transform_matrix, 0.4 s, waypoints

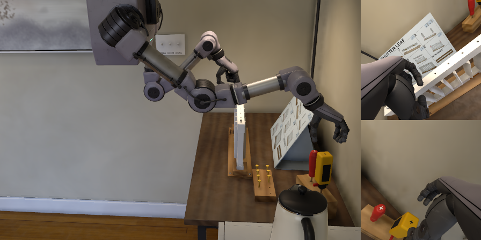R 701 -193 281, 0 0 -100, 98 22 0, 58, tips 15 10 124, 24 83 125, 5 83 125, -14 84 121, -36 83 109. L 370 286 306, -12 5 -99, -99 0 12, 9, tips 15 -29 108, 22 -63 109, 5 -43 74, -11 -40 66, -27 -37 59. Base. Camera 384 -1460 853, -12 92 -37, 99 12 -3
right matrix: -0.219 0.976 0.003 0.701 0.976 0.219 -0.002 -0.193 -0.003 0.003 -1.000 0.281; gripper: 0.058; thumb: 0.015 0.010 0.124; index: 0.024 0.083 0.125; middle: 0.005 0.083 0.125; ring: -0.014 0.084 0.121; little: -0.036 0.083 0.109
left matrix: -0.006 -0.992 -0.124 0.370 -0.999 0.000 0.050 0.286 -0.049 0.124 -0.991 0.306; gripper: 0.009; thumb: 0.015 -0.029 0.108; index: 0.022 -0.063 0.109; middle: 0.005 -0.043 0.074; ring: -0.011 -0.040 0.066; little: -0.027 -0.037 0.059
base: 0.000 0.000 0.000

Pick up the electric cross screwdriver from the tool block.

right matrix: -0.227 0.974 0.004 0.700 0.974 0.227 -0.002 -0.194 -0.003 0.004 -1.000 0.259
left middle: 0.005 -0.043 0.073; ring: -0.011 -0.040 0.065
